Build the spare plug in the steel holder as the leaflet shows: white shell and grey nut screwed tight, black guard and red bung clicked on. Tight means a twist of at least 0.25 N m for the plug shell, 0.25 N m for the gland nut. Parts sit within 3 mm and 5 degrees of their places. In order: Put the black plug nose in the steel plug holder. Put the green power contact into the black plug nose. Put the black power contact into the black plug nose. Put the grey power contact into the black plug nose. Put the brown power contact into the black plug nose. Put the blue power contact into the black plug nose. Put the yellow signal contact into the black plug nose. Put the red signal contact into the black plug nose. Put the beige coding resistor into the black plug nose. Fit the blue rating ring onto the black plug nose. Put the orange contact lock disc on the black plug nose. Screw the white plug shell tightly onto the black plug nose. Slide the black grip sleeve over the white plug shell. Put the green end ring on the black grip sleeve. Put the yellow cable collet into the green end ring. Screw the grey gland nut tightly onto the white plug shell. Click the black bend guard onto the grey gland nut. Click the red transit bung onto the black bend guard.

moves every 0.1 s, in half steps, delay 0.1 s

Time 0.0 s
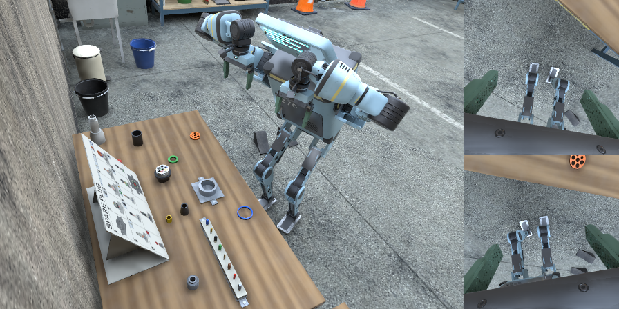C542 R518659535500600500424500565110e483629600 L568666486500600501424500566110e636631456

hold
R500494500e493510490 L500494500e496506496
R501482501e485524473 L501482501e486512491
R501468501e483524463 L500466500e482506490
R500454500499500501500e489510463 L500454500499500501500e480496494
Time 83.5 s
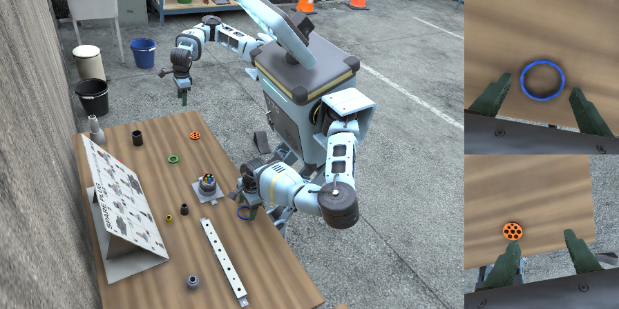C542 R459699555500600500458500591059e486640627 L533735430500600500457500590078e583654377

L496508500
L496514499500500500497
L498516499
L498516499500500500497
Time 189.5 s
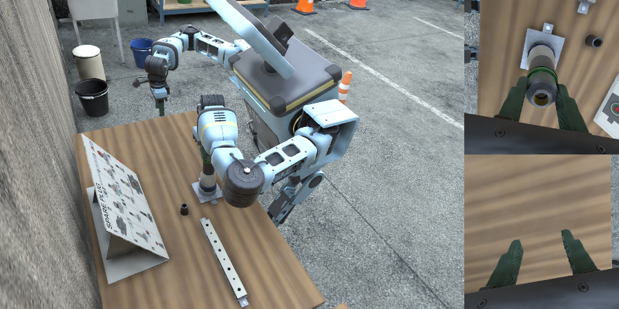C542 R437699532500600500457500591052e463644605 L495691455500600500411500455037e519644382

L498500499500500500509
L500500500
hold
L500500500499492502500
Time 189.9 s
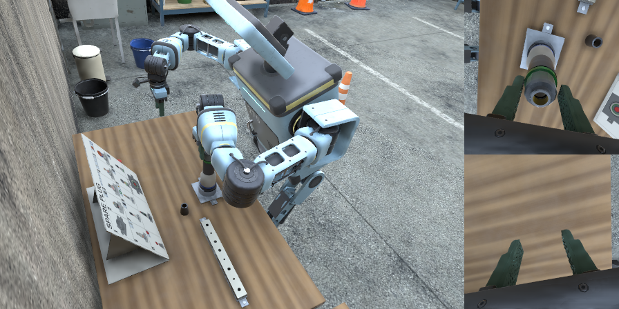C542 R437699532500600500457500591052e463644605 L495691455500600501411501455046e519644382

L500500500499454502500
L500500500500412500500
L500500500500394500500e500490500
L500500500500392500500
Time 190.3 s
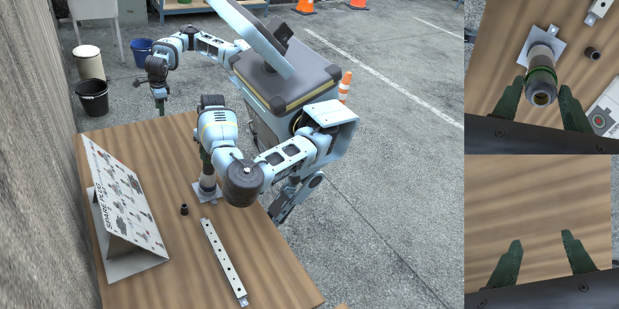C542 R437699532500600500457500591052e463644605 L495691455500600500431500428046e518644382

L500500500502392501500
L500500500502390501500e502492496
L500500500502390501500
L500500500500390500500
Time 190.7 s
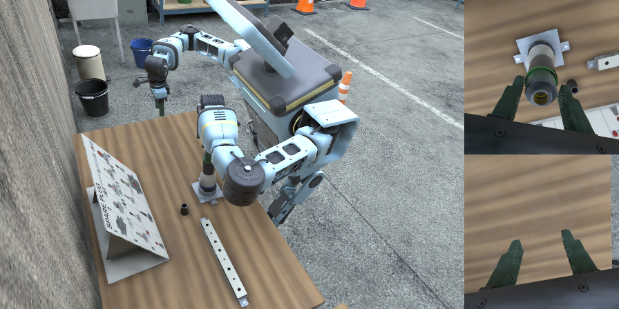C542 R437699532500600500457500591052e463644605 L495691455500600500506500400046e519642382

L500500500500390500500
L500500500500392500500e502486501
L500500500500392500500
L500500500502390501500
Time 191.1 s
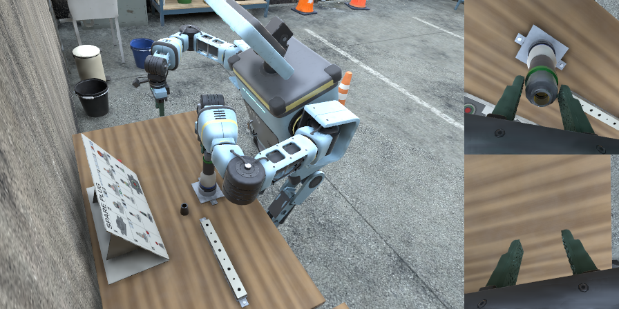C542 R437699532500600500458500591052e463644605 L495691455500600500578500437046e519640382

L502502501502390501500
L500500500500398500500e500488500
L500500500500436500500
hold
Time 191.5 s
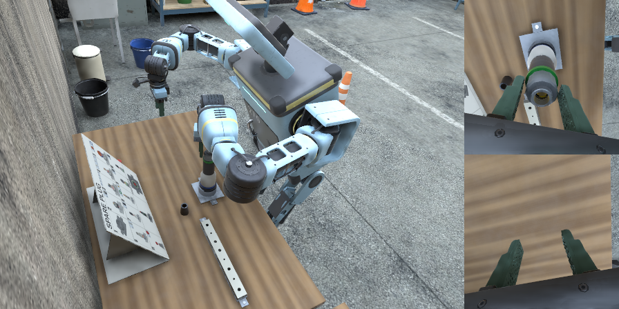C542 R437699532500600500457500590052e463644605 L495691455500600500599500512046e519639382

hold
L500500500500500500494
hold
L500500500500500500494
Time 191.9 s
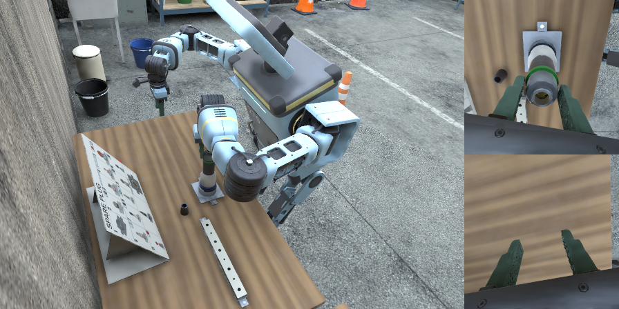C542 R437699532500600500457500591052e463644605 L495691455500600500597500522040e519638382

hold
L500500500500508500500
L500500500500540500500
L500500500500572500494
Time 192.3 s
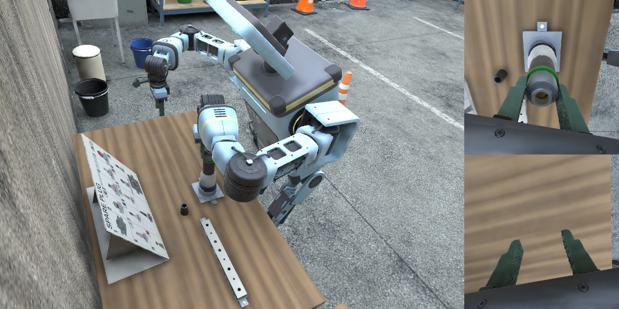C542 R437699532500600500457500591052e463644605 L495691455500600500598500520038e519638382

L500500500498586499500
L500500500498590499500
L500500500498592499500e500500500
L501500498498592499500
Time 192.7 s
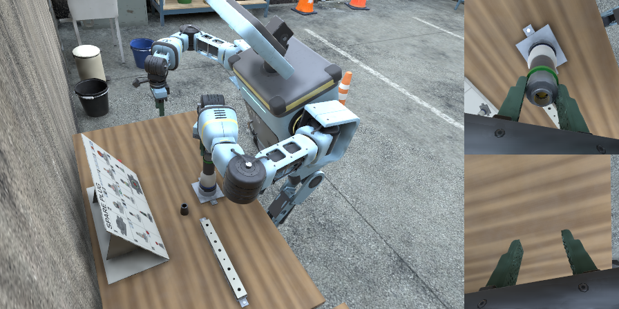C542 R437699532500600500457500591052e463644605 L495691455500600500592500461038e519640382

L501500498498590499500
L500500500498590499500
L500500500498592499500
L501500498498590499500
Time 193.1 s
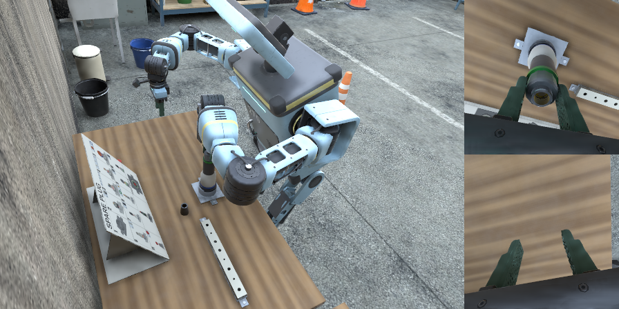C542 R437699532500600500457500591052e463644605 L495691455499600501547501412038e519642382

L501500498498580499500
L501500498498568499500e497500501
L501500498498554499500
L500500500498542499500
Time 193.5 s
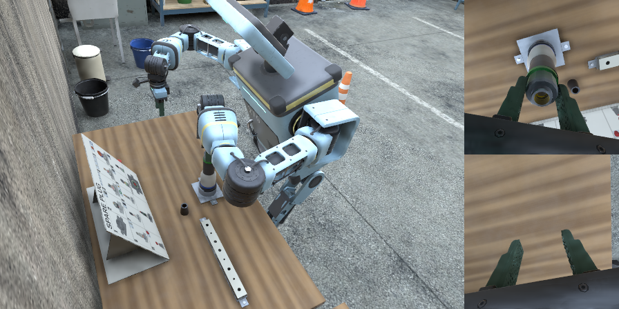C542 R437699532500600500457500590052e463644605 L495691455500600501489501401039e519643382

L500500500497524501500
hold
L501500498500504500504
hold
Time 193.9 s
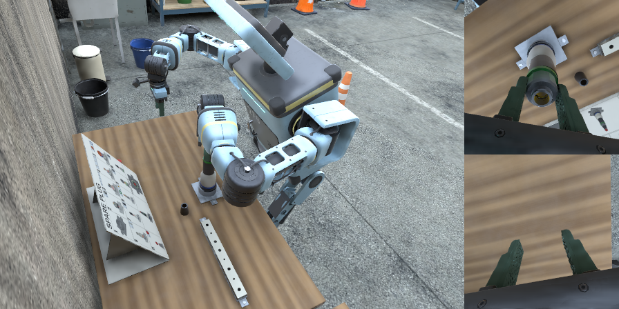C542 R437699532500600500457500590052e463644605 L495691455500600500471500404037e518643382

hold
hold
hold
L500500500498488499500
L500500500498474499500
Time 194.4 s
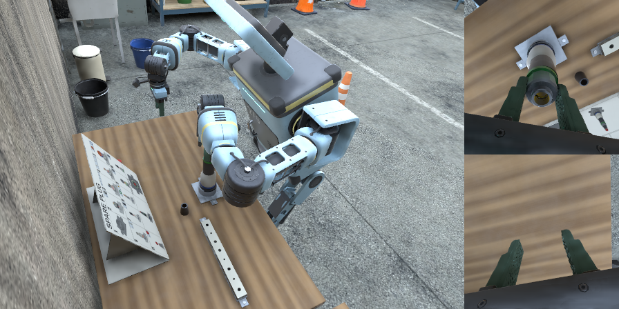C542 R437699532500600500457500591052e463644605 L495691455500600501472500404037e519643382

L500500500500480500500
hold
hold
L500500500500498500510
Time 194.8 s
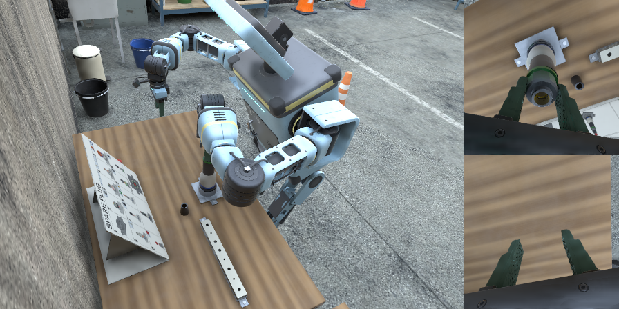C542 R437699532500600500457500591052e463644605 L495691455500600500482500402037e518643382

L500500500500498500508
L500500500500500500500
hold
hold
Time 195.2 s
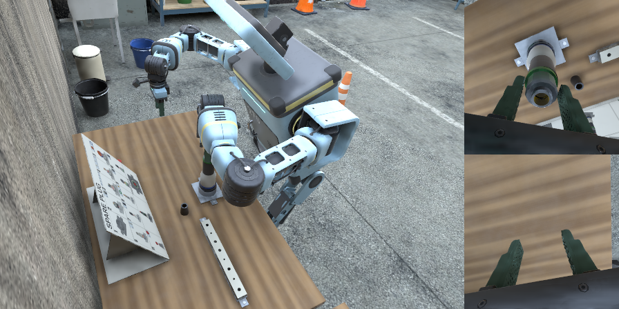C542 R437699532500600500457500591052e463644605 L495691455500600500483500401045e518643382

hold
hold
hold
L500492500
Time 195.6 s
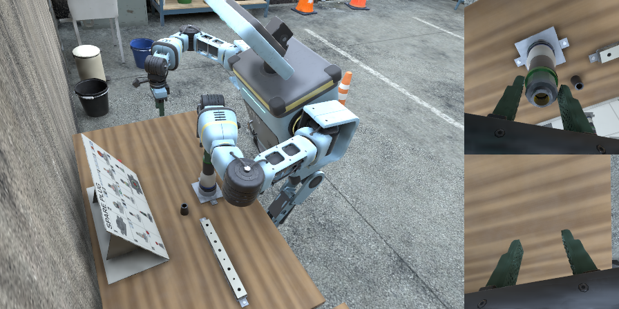C542 R437699532500600500457500591052e463644605 L495691455500600500483500401045e518643382

L500482500
L500464500
L498454499500494500500
L478470495500466500500e500472504
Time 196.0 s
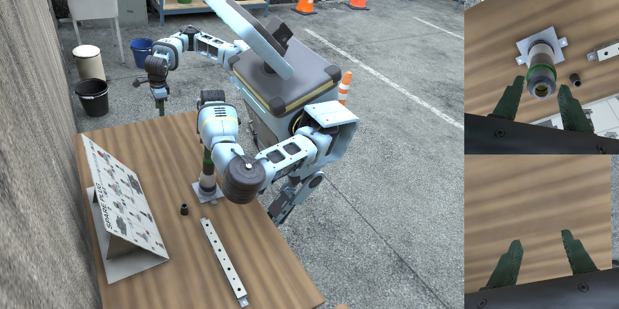C542 R437699532500600500457500591052e463644605 L495685455499600500483500401045e518641382

L455496493500436500500
L450520484500420500500
L456538476502418501500
L465546469502418501500
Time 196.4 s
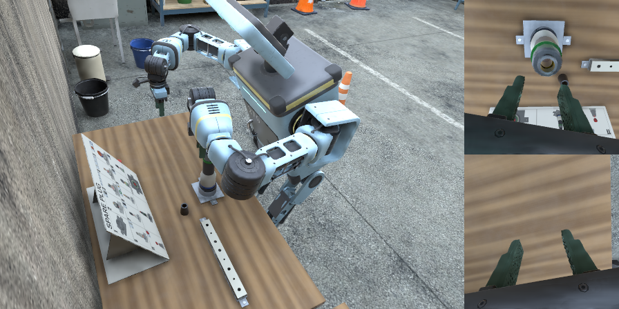C542 R437700532500600500458500591052e463644605 L486686453500600500531500405045e518638383

L474550463500418500500e513520484
L481550462500418500500e516518481
L485550462499418502503e520522478
L489552459499418502500e522526479
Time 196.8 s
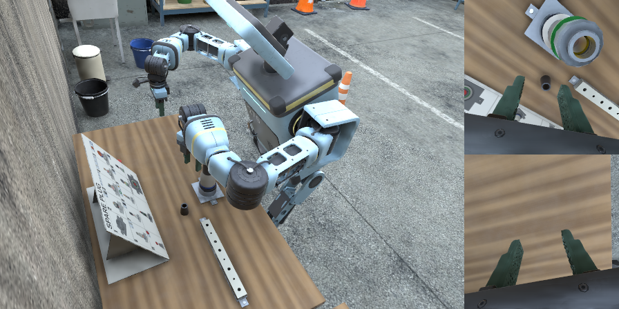C542 R437699532500600500457500591052e463644605 L481697445500600500581500441045e521643380

L491552458502416501500e524528478
L492552460502418501500
L492554462500418500500
L490554466500418500500
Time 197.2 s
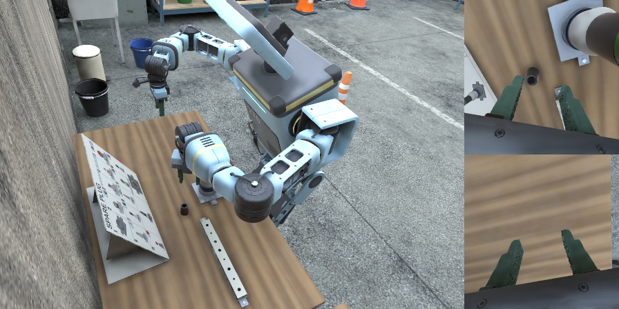C542 R437699532500600500457500591052e463644605 L479709436500600500600500500048e526649375

L489558469500418500500
L489560474500418500500
L489558478499422502500e507528499
L493544486499440502500
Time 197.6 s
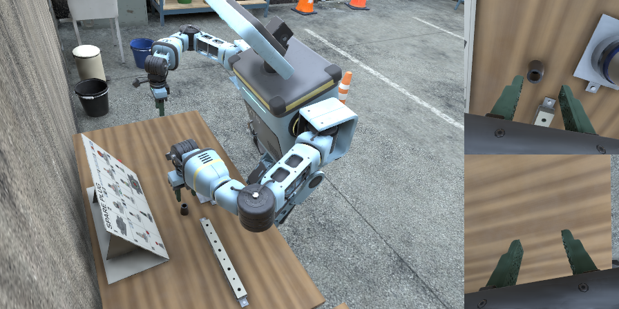C542 R437699532500600500457500591052e463644605 L477721430500600500581500558048e529657374

L496528494500462500500
L500514500500482500500
L500504500500494500500
L500500500
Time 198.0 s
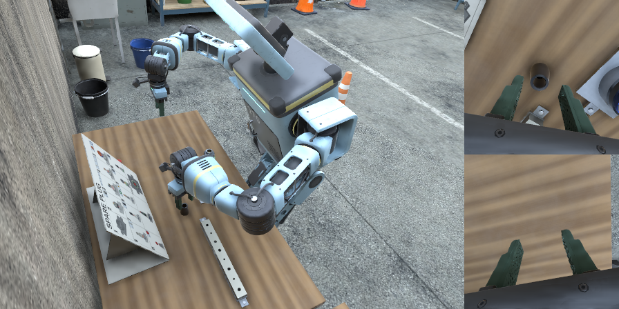C542 R437699532500600500457500591052e463644605 L476727428500600500564500577048e529661374

hold
L500502500
L500510500
L500520500500500500494
L499534497
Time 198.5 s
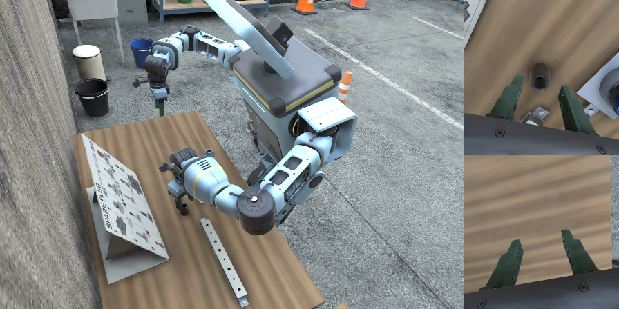C542 R437699532500600500457500591052e463644605 L476728428500600500564500577048e529661374

L499542497500500500496
L498534499
L498522499
L500510500
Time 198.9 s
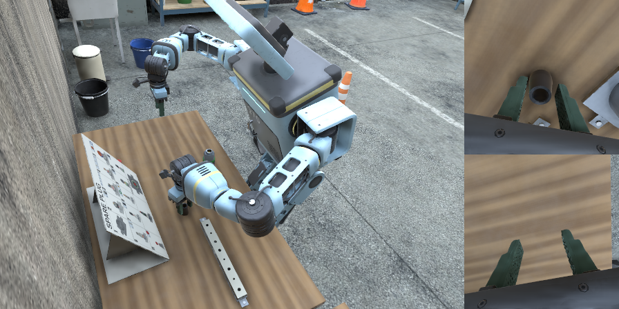C542 R437699532500600500457500591052e463644605 L476735428501600500564500577038e529665375

hold
hold
L500500500500500500462
hold
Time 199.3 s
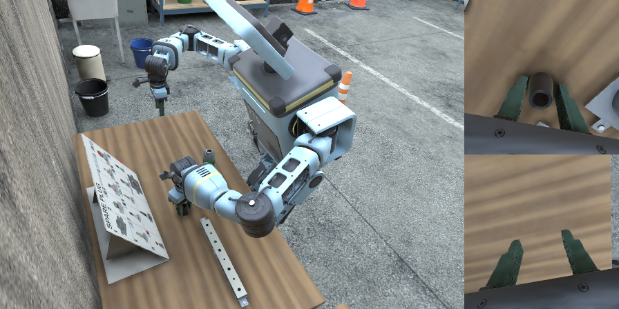C542 R437699532500600500457500591052e463644605 L476737428500600500564500577038e530666375

hold
hold
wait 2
L500488500
L500472500500498500500
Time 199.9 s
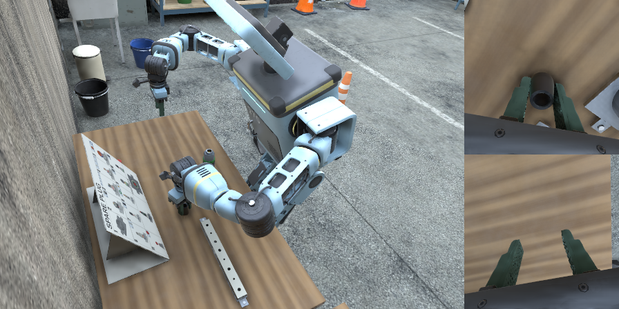C542 R437699532500600500457500591052e463644605 L476737428500600500564500577030e530666375

L501444503500482500500
L504418506500464500500e499460491
L510402513500456500500e497452492
L514398519500452500500e496456494
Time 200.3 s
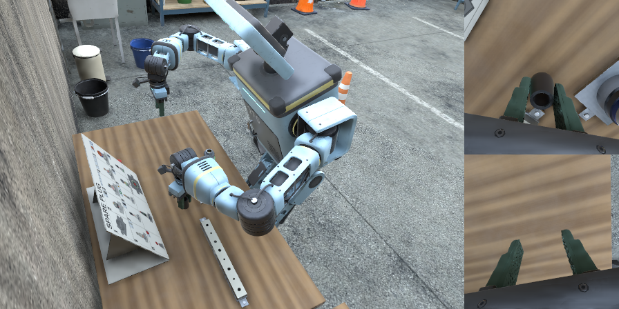C542 R437699532500600500457500591052e463644605 L476725428500600500553500585030e529661374

L519402527500452500500e492456499
L523402533500452500500e488454504
L527406539501452498500e483454510
L532412543501452498500e481454514
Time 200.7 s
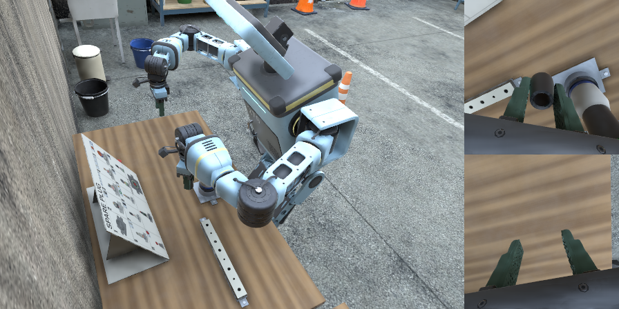C542 R437699532500600500457500591052e463644605 L480703434499600500519501598030e528651373

L536416549500452500500
L538422554502452501500
L542432562502452501500
L543448563501456498500
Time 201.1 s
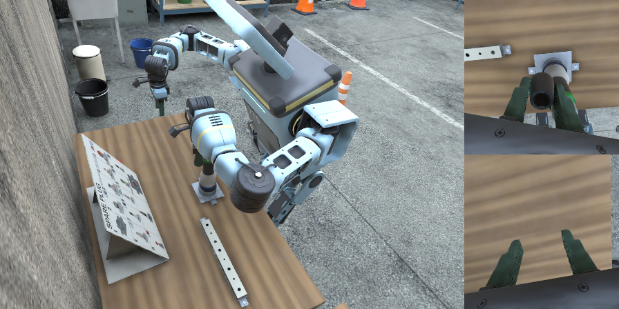C542 R437699532500600500457500591052e463644605 L488684445500600500483500599030e523641377

L534478549501466498500
L519506527500476500500
L508512512
hold
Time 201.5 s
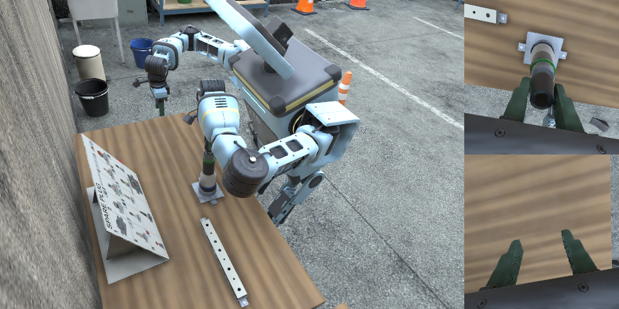C542 R437699532500600500457500591052e463644605 L495678455500600499458501591030e519635383

hold
L498510499
L498518499
L501520498
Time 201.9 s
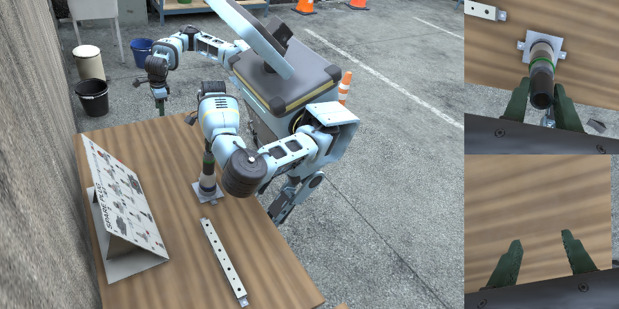C542 R437699532500600500457500591052e463644605 L495680455500600500457500590030e518636383

L500520500
L500524500
L500528500
L500536500
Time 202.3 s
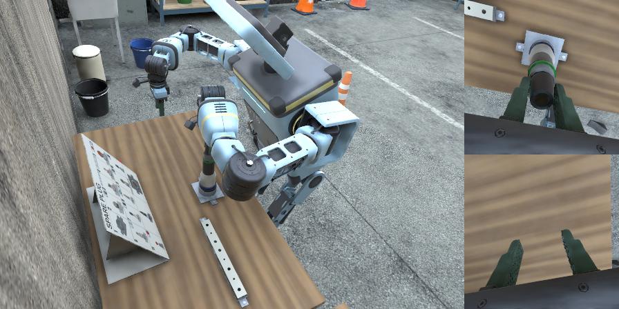C542 R437699532500600500457500591052e463644605 L495683455500600500457500590030e518638383

L501542498501500498500
L501544498
hold
hold
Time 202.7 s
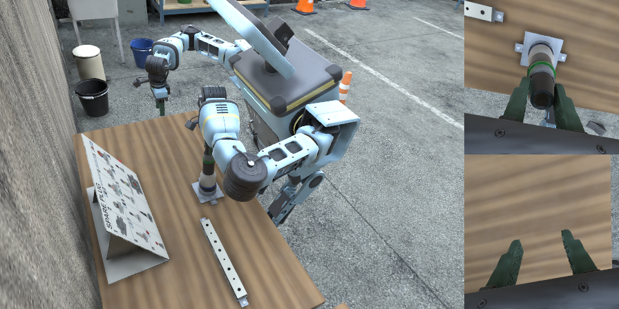C542 R438699532500600500457500591052e463644605 L495684455498600500457499590030e519639382

L501530498
L501518498e501502498
L501506498
L501496498
L501494498
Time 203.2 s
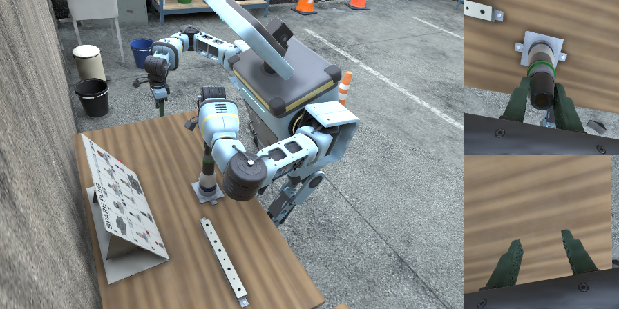C542 R437700532500600500457500590052e463644605 L495684455499600500457499590030e519638382

L500494500
hold
hold
hold
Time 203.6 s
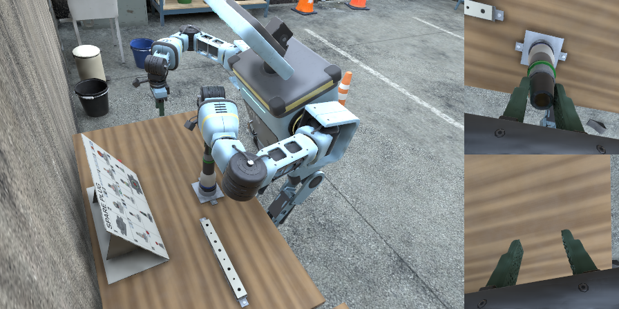C542 R437699532500600500457500591052e463644605 L495684455500600500457500590030e519638382

L501500498
L501504498
L500504500
L500502500498500499510
L500502500498500499508
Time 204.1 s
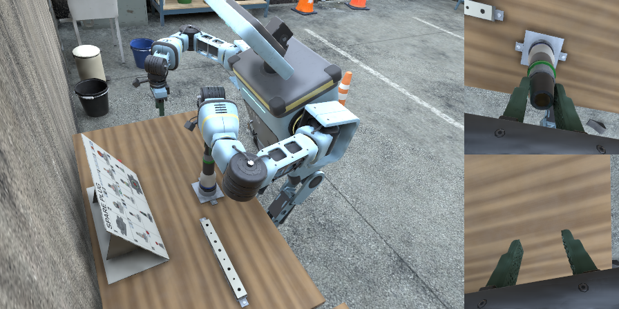C542 R437699532500600500457500591052e463644605 L495684455500600500457499590030e519638382

hold
hold
hold
hold
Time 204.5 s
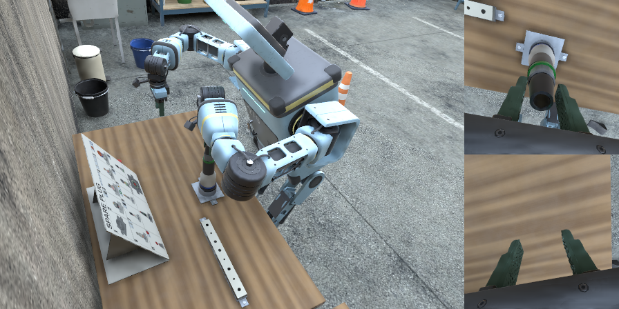C542 R437699532500600500457500591052e463644605 L495684455500600500457500590038e518638383

hold
hold
hold
R489506485500504500500 L500490500
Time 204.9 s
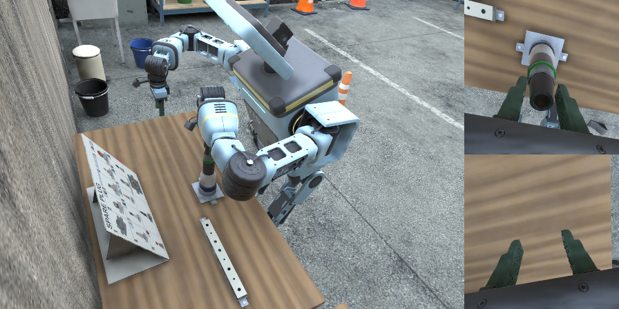C542 R437699532500600500457500591052e463644605 L495684455500600500457500590038e518638383

R476514469500512500497 L500478500
R459526447500522500500e462500446 L500460500
R446536431500528500500e452502427 L500448494
R439540421500532500500 L508460464
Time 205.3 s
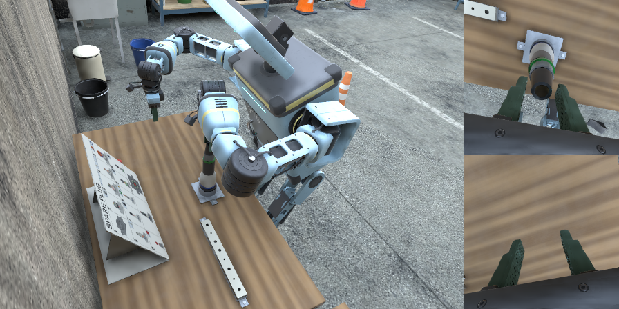C542 R430703523500600500469500595049e458645598 L495677455500600500457500590038e519635383

R437542420500532500496 L515482433
R438540419499532502500 L517498410
R440544419499534502500 L521514401
R439546421499534502500 L523524397
